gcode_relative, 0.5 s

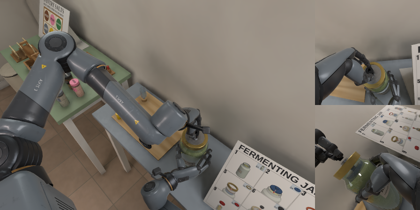R 544 61 909, 81 58 -8, 59 -81 1, 96, tips 17 -14 121, 29 109 122, 6 105 125, -18 104 121. L 551 74 1018, 8 -21 -97, -84 -54 5, 8, tips 16 -30 123, 25 -63 124, 6 -45 63, -14 -43 57. Base. Camera 244 -160 1630, 36 52 -77, 78 -62 -6

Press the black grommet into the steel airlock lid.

T1 G91 G1 X0.0 Y0.0 Z0.0 A0.0 B0.0 C0.0 S89.5
T2 G91 G1 X1.0 Y0.0 Z-4.5 A0.0 B0.0 C0.0 S0.0
